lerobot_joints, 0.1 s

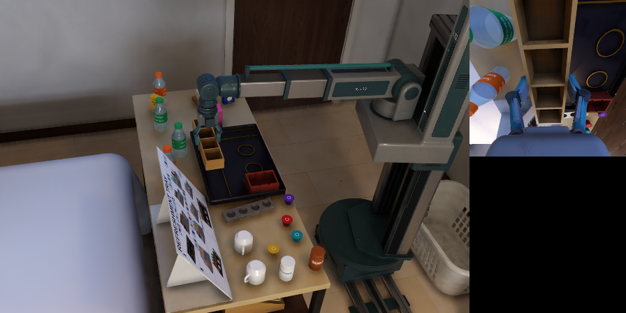R joints -14 95 130 143 0 -95 -91, 759 174 124, 0 0 -100, -97 -25 0, 65. Torso joints 602. Base. Camera 703 1532 1225, -3 -75 -66, -100 0 4
{"j1.pos": -13.9, "j2.pos": 94.6, "j3.pos": 129.7, "j4.pos": 143.0, "j5.pos": -0.2, "j6.pos": -94.6, "j7.pos": -90.5, "grip.pos": 68, "t1.pos": 602.3, "forward.pos": 0.0, "left.pos": 0.0, "turn_left.pos": 0.0}

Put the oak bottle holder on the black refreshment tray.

{"j1.pos": -18.5, "j2.pos": 92.1, "j3.pos": 127.3, "j4.pos": 140.4, "j5.pos": 0.1, "j6.pos": -92.2, "j7.pos": -85.6, "grip.pos": 58, "t1.pos": 602.4, "forward.pos": 0.0, "left.pos": 0.0, "turn_left.pos": 0.0}
